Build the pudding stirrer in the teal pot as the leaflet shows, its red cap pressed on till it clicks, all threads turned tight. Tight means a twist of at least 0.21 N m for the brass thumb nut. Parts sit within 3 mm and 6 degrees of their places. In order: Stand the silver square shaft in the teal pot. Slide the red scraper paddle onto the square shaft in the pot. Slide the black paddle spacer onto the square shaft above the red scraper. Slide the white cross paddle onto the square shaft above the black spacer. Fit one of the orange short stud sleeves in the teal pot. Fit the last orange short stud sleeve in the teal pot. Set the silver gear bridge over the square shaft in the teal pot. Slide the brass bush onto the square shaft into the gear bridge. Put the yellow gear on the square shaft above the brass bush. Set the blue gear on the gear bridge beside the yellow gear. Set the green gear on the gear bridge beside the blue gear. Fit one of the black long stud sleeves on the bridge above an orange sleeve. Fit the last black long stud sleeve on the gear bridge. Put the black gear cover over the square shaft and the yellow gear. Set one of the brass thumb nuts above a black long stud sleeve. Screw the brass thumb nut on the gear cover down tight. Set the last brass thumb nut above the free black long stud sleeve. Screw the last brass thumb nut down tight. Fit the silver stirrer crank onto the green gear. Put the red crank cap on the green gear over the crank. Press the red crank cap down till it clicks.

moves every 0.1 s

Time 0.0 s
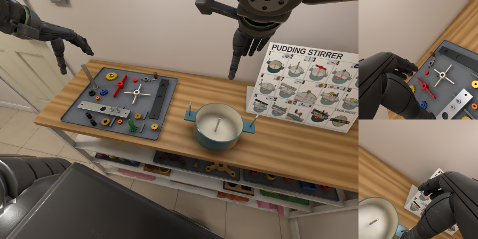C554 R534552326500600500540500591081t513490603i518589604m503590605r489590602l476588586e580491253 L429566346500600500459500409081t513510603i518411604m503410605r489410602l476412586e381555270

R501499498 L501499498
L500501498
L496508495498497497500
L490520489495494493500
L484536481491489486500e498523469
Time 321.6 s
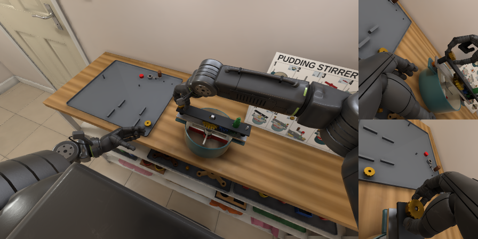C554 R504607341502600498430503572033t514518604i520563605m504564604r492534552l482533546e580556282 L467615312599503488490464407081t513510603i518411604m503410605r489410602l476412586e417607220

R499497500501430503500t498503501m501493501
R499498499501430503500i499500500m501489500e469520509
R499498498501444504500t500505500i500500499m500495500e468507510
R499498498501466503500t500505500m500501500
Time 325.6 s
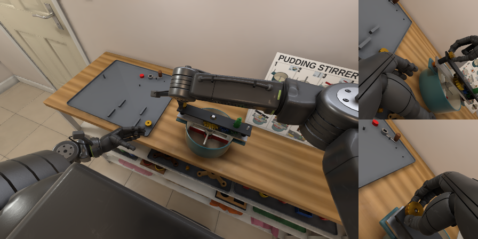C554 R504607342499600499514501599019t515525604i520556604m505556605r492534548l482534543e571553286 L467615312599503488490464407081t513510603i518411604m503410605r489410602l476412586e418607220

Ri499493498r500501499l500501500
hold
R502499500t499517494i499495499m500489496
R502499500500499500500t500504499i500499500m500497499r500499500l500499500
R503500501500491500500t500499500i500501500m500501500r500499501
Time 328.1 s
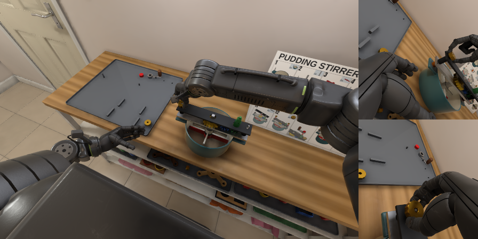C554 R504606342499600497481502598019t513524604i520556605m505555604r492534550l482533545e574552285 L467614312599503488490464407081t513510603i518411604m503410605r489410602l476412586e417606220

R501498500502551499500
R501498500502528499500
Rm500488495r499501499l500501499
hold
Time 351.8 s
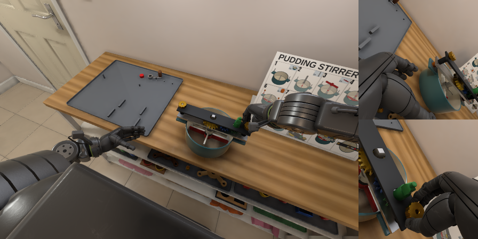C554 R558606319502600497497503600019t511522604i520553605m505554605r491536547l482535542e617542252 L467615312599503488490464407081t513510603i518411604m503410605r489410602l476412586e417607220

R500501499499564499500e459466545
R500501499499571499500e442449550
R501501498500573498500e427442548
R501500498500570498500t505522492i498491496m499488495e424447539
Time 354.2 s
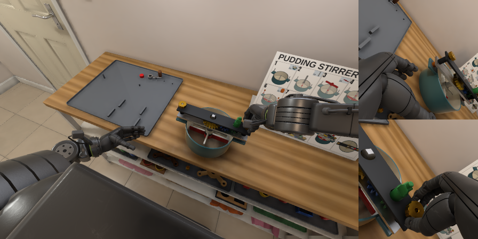C554 R558606318499600499525501597020t512523604i520555605m505555605r492534550l482534545e609530259 L467615312599503488490464407081t513510603i518411604m503410605r489410602l476412586e417607220

R500499499501558500500t503524491i498490497m500491496r500500498l500501498e458481538
R500499499500558499500t503527489i498488496m500489495r500501498e447470538
R500499499500558499500t504528488i498487495l500501498e438464535
R501499499500555498500t503521492i499490497m500491496l500500499e437466529
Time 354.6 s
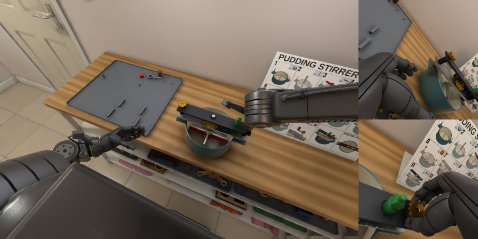C554 R558606318499600499575502566019t512523604i520555605m505555604r492534548l482535543e596522269 L467615312599503488490464407081t513510603i518411604m503410605r489410602l476412586e417607220

R501498499500539498500t501507498i500497499m500497499l500500501e454477518
R501498499500516499500t500499500i500501500m500501500r500499501
R501499499500487500500t501499500i500502500m500501500
R501499499500464500500t501498500i500502500m500501500e516490485
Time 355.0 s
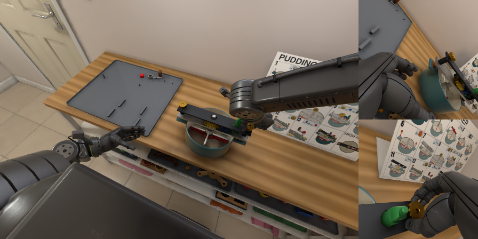C554 R559606318500600499590500543024t511521604i520557605m505557605r492534549l482535544e586516272 L467615312599503488490464407081t513510603i518411604m503410605r489410602l476412586e417607219

R501499498500450500500t501498500i500502500m500502500
R500499498500444500500t500495500i500505500m500506500r500500501l500499501e546509472
R499500498500443501500t500495500r500500503l500500501e559527467
R500500499500443501500t500503500i500498500m500497500r500500506l501498506e561536463
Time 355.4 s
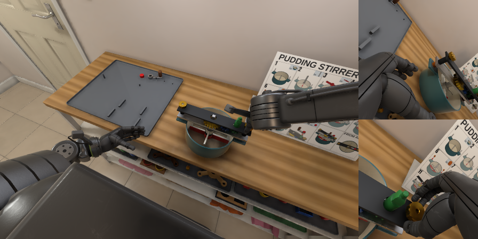C554 R558606318500600499548501588033t512516604i520561605m505562605r492533550l481534545e599518264 L467615312599503488490464407081t513510603i518411604m503410605r489410602l476412586e417607220

R502500499501443501500t500506500i500495500m500494500e552534461
R502499499502446501500m500494500e539526465
R501499499502461501500t500505500i500496500m500496500l500500501e525517475
R500499499501479501500t500499500i500496500m500501500
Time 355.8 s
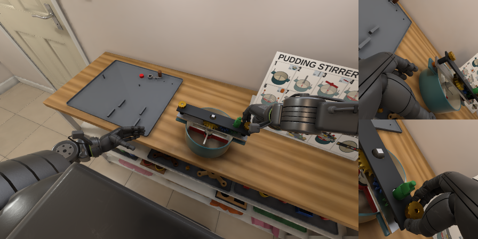C554 R558606318500600499488501599023t513521605i520556605m505556605r492533555l482533550e613527253 L467615312599503488490464407081t513510603i518411604m503410605r489410602l476412586e417607220

Rt500501500i499500500m501500500e505506495
R500499499500503500500t500512497i499497499m500495498r500500499l500500499
R500500499500520500500t501523493i498492498m499490497r500500498l500500498
R500499499500539500500i499491497r500500497l501500498
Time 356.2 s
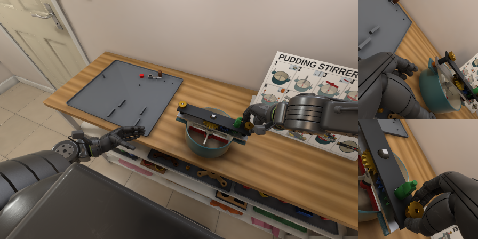C554 R558606318500600499488501599021t513522604i520555605m505556605r492533554l482533549e614529252 L467615312599503488490464407081t513510603i518411604m503410605r489410602l476412586e417607220

R500499500500551500500i499490497m500489496l501500498e479502529
R500499500500556500500t502521493i499489497r500500498l501500498e470495535
R500499499500557499500t502524491i498488496m500487495r500500498l500500498e458480538
R500499499500558499500t503528489i498488496m499486494r500500498l500500498e447470538
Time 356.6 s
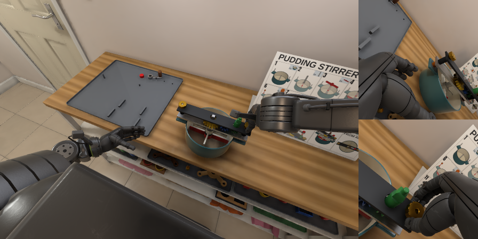C554 R558606318499600499549501587019t512523604i520554605m506555605r492533552l483533547e606529262 L467615312599503488490464407081t513510603i518411604m503410605r489410602l476412586e417607220

R501500498500558499500t504529488r500500498l500500498e438463535
R501499498500555499500r500500498e437466529
R501499498500539499500r500501498l500501498
Re475490509
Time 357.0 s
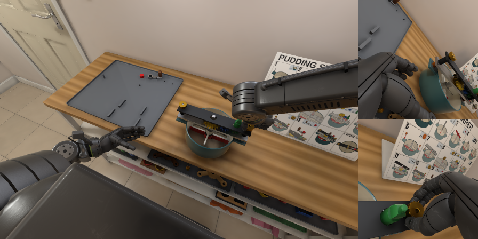C554 R559606318499600500591501541019t512523604i520554605m506555605r492533549l482533545e587518272 L467615312599503488490464407081t513510603i518411604m503410605r489410602l476412586e418607220

hold
R501499498500501500500
Rt504528489r499501499l500501499
Rt502521493i498491497m499489496
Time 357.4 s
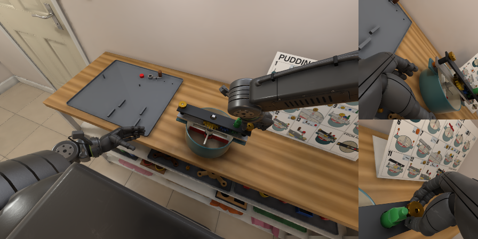C554 R558606318500600500593500536019t513523604i520554605m506555605r492535548l482534543e584517273 L467615312599503488490464407081t513510603i518411604m503410605r489410602l476412586e417607219

R501499499500499500500t501507498i499497499m500496499r501500500l500499500
R501499499500498500500t500499500i500501500m500501500r501499501l500499501
R501499499500497500500t500499500i500501500m500501500
R500500499500493500500t500499500i500502500m500502500
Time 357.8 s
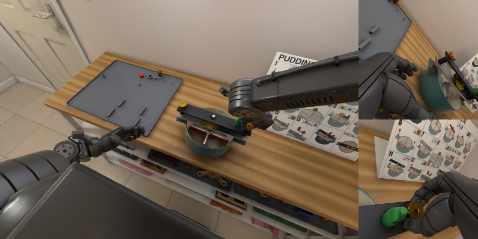C554 R558606318500600499592500540024t513520605i520556605m506557605r493534549l482534544e585517273 L467615312599503488490464407081t513510603i518411604m503410605r489410602l476412586e417607220

R500500499500478500500t500499500i500502500m500502500
R501500499500462500500t500495500i500505500m500505500r500500501l500500501e519492484
R501499498500450501500t500493500i500506500m500505500r499500503e531495477
R500499497500445501500t500495500r499499503l500500503e547510471
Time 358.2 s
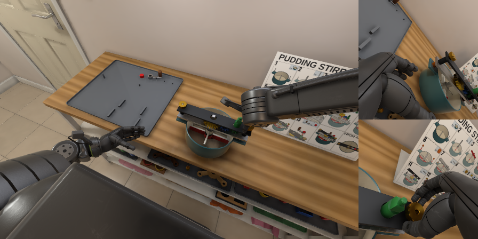C554 R559606318500600499567501574034t513515605i520561605m506562605r492534550l482534545e590515269 L467615312599503488490464407081t513510603i518411604m503410605r489410602l476412586e417607220

R499499497500444501500t500499500m499502500r500499503l500500503e559529467
R500500498501445501500t500506500i500497500m499496500r500500505l501499505e560539463
R501499499501445501500t500511500i500491500m499493500r500501504e551534462
R501499499502448501500t500506500i500490500m500495500e537524466
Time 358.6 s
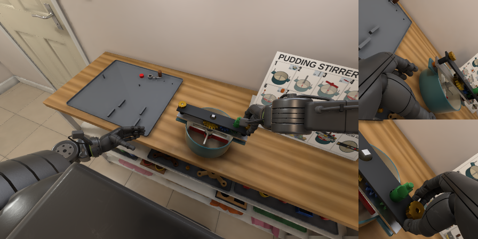C554 R558606318500600498507502600024t513521605i520557605m505558606r492533555l482533550e608525257 L467615312599503488490464407081t513510603i518411604m503410605r489410602l476412586e417607220

R501498500502462501500t500505500i500495500m500495500
R500499500501479501500t500506498i499498499m500497499
Rt501517495i498493498m500493497r500500498l500500498
R500499499500503500500t502527490i498487496m500489495
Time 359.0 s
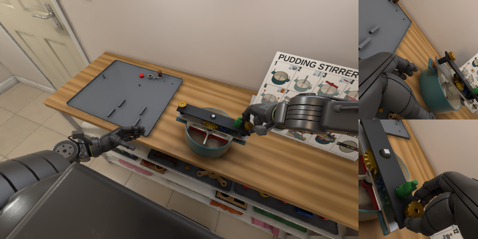C554 R558606318500600499481501598021t513523604i520556605m505555605r492534555l482533549e614527252 L467615312599503488490464407081t513510603i518411604m503410605r489410602l476412586e417607220

R500499499500520500500t502529488i498485495m500488494r500500497l501500498
R500499499500539500500t502529488i498484495m500487495l501500498
R500499500500552500500r500500498e481506528
R499499500500556500500t505528488m499487495r500500498l500500498e469495535
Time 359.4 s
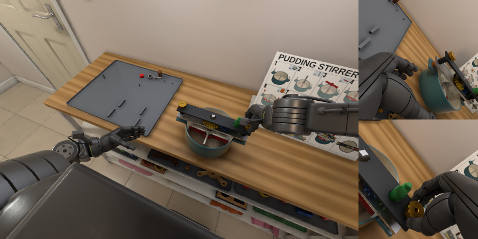C554 R558606318499600499526501597019t511523604i521555605m506555605r492534552l483533547e611530257 L467615312599503488490464407081t513510603i518411604m503410605r489410602l476412586e417607220

R499499499500557499500t506529488r500500498l500500498e456480539
R500499499500557499500t506528488i497486495r500500498l500500498e444468538
R500499499500558498500t507527489i497487495m499488495r500500498l500500498e436463535
R500499499500555498500t507526490m499489495r500500498l500501498e439471528
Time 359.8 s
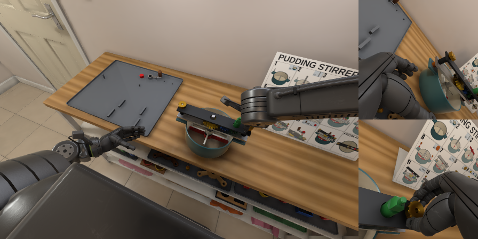C554 R558607318499600499581501559019t511524604i520555605m505555605r492533550l482533545e595521269 L467615312599503488490464407081t513510603i518411604m503410605r489410602l476412586e417607220

R500499499500539499500t506525491m499489496
R501499499500521500500t506526490r500501499
R501499499500507500500t506527489i498485495l500501499
hold
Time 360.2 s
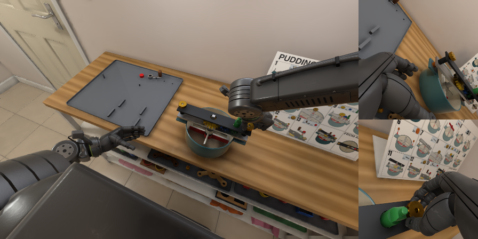C554 R558606318500600500593501536019t512523604i521555605m504554605r492534548l482534543e585517273 L467614312599503488490464407081t513510603i518411604m503410605r489410602l476412586e417607220

Rr499501499
Rt504521493i498489497m501492497
R501498499500499500500t501507498i499496499m500497499r501500500
R501498500500495500500t500499500i500501500m499500500r501499501
R501498500500479500500t500499500i500501500m499501500e507492492
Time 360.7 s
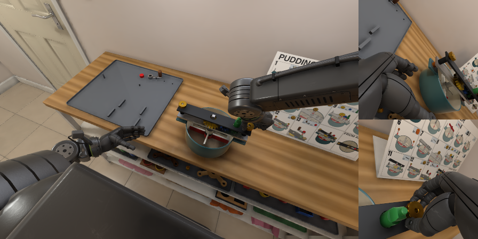C554 R558606318500600499593500538021t512522605i521556605m504555605r493534548l482534543e585517273 L467615312599503488490464407081t513510603i518411604m503410605r489410602l476412586e417607220

R500499500500462500500t500499500i500502500m500502500
R500499498500449500500t500499500i500503500m500503500
R500500497500445501500t500496500i500506500m500506500r500500501l500500501e547511472
R500499498500443501500t501494500i499505500m501506500r499500503l500499503e559527466
